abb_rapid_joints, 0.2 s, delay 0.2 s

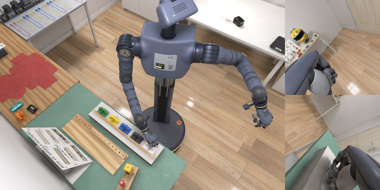R joints -6 9 -29 89 -150 34 121, 413 -27 63, 36 0 -93, 38 91 14, 0, tips 17 37 106, 19 53 108, 7 43 70, -10 41 62, -21 40 56. L joints -44 42 53 125 40 -75 36, 301 566 343, 1 0 -100, -75 -67 0, 0, tips 21 -44 80, 18 -47 124, 6 -44 74, -10 -40 66, -22 -38 60. Torso joints 941. Base. Camera 897 37 1444, -53 -12 -84, -17 98 -3
T_ROB_R: MoveAbsJ [-6.3,9.4,-28.6,88.9,-150.1,34.0,120.8], vmax, fine, tool0;
T_ROB_R: g_MoveTo 0.0;
T_ROB_R: Set_thumb [17.4,36.9,105.6];
T_ROB_R: Set_index [19.0,52.7,107.9];
T_ROB_R: Set_middle [6.6,43.3,70.0];
T_ROB_R: Set_ring [-10.3,40.9,62.4];
T_ROB_R: Set_little [-21.5,40.2,56.4];
T_ROB_L: MoveAbsJ [-44.3,42.0,52.6,124.8,40.1,-74.7,35.6], vmax, fine, tool0;
T_ROB_L: g_MoveTo 0.0;
T_ROB_L: Set_thumb [20.8,-44.1,80.3];
T_ROB_L: Set_index [17.6,-46.8,124.2];
T_ROB_L: Set_middle [6.1,-43.6,74.5];
T_ROB_L: Set_ring [-9.5,-40.4,66.3];
T_ROB_L: Set_little [-22.4,-38.5,59.8];
Set_torso [940.6];
Set_base [0.0,0.0,0.0];

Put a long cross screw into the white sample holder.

T_ROB_R: MoveAbsJ [-6.1,9.4,-28.8,88.2,-149.7,33.4,120.4], vmax, fine, tool0;
T_ROB_R: Set_thumb [17.7,38.9,105.5];
T_ROB_R: Set_index [19.1,51.4,107.2];
T_ROB_R: Set_middle [6.6,43.3,70.1];
T_ROB_R: Set_ring [-10.5,41.1,62.3];
T_ROB_R: Set_little [-21.0,39.6,56.8];
T_ROB_L: Set_thumb [21.6,-44.4,80.4];
T_ROB_L: Set_index [16.9,-48.6,125.2];
T_ROB_L: Set_middle [6.0,-43.2,74.0];
T_ROB_L: Set_ring [-9.7,-39.8,66.7];
T_ROB_L: Set_little [-22.5,-38.9,60.3];
